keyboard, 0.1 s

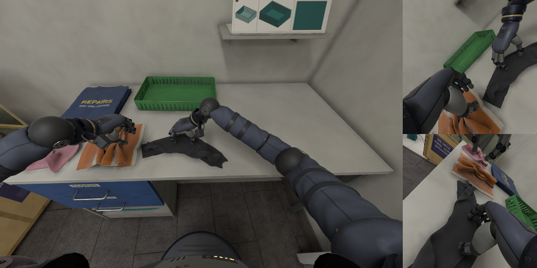R -82 511 404, -3 100 0, -99 -3 16, 64, tips 15 7 124, 21 86 125, 4 87 125, -13 87 121, -27 89 109. L -271 407 344, 6 98 20, -31 21 -93, 31, tips 15 -24 124, 21 -70 125, 4 -70 125, -12 -70 121, -28 -72 109. Base. Head 0 49. Camera 922, 0 75 66, 100 0 0

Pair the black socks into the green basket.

R> x1
